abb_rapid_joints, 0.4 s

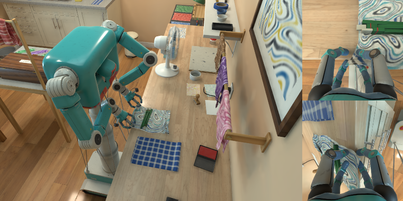R joints 19 15 -89 107 -22 -93 -42, 248 -39 920, 64 2 -77, -55 71 -45, 29, tips 0 -21 123, 21 0 123, 0 22 123, -22 0 123. L joints 64 10 -139 118 10 -99 -67, 244 156 920, 67 2 -74, 53 -70 47, 27, tips 0 20 123, 21 0 123, 0 -20 123, -21 0 123. Torso joints 678. Base. Camera 582 -909 2011, -16 71 -69, 98 22 -1
T_ROB_R: MoveAbsJ [18.6,15.3,-88.8,107.4,-22.0,-93.2,-42.2], vmax, fine, tool0;
T_ROB_R: g_MoveTo 29.1;
T_ROB_R: Set_thumb [0.0,-20.9,123.4];
T_ROB_R: Set_index [20.9,0.0,123.2];
T_ROB_R: Set_middle [0.0,21.6,123.0];
T_ROB_R: Set_ring [-21.6,0.0,123.1];
T_ROB_L: MoveAbsJ [64.5,9.8,-139.0,118.3,9.8,-99.3,-67.1], vmax, fine, tool0;
T_ROB_L: g_MoveTo 26.5;
T_ROB_L: Set_thumb [0.0,20.1,122.6];
T_ROB_L: Set_index [20.8,0.0,122.5];
T_ROB_L: Set_middle [0.0,-19.8,122.8];
T_ROB_L: Set_ring [-21.2,0.0,122.6];
Set_torso [678.2];
Set_base [0.0,0.0,0.0];

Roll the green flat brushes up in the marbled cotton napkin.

T_ROB_R: MoveAbsJ [18.5,15.3,-88.9,108.0,-22.1,-93.9,-42.4], vmax, fine, tool0;
T_ROB_R: g_MoveTo 15.8;
T_ROB_R: Set_thumb [0.0,-14.5,122.1];
T_ROB_R: Set_index [13.7,0.0,122.2];
T_ROB_R: Set_middle [0.0,14.8,122.0];
T_ROB_R: Set_ring [-14.4,0.0,122.1];
T_ROB_L: MoveAbsJ [64.7,9.9,-138.7,119.0,10.1,-99.3,-67.1], vmax, fine, tool0;
T_ROB_L: g_MoveTo 21.0;
T_ROB_L: Set_thumb [0.0,15.5,123.9];
T_ROB_L: Set_index [16.6,0.0,123.3];
T_ROB_L: Set_middle [0.0,-19.4,123.6];
T_ROB_L: Set_ring [-17.1,0.0,123.4];
Set_base [0.2,0.0,0.0];
